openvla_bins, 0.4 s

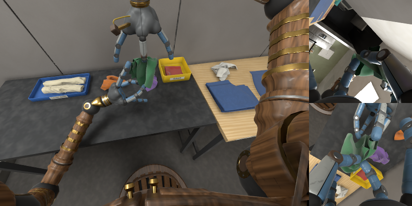R -44 -192 507, -1 59 81, -9 -81 58, 1, tips 0 -11 175, 116 0 177, 2 9 173, -116 0 177. L -66 -96 624, 91 -42 5, -38 -75 54, 10, tips 0 13 179, 146 0 157, 0 -16 179, -146 0 158. Base. Head -10 54. Camera 648, 0 -58 -81

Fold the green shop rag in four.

128 128 128 128 128 128 0 128 128 128 128 128 128 128 128 128 128 128 128 128 128 128 128 128 128 0 128 123 128 128 128 128 128 133 129 128 128 128 128 128 128 128 128
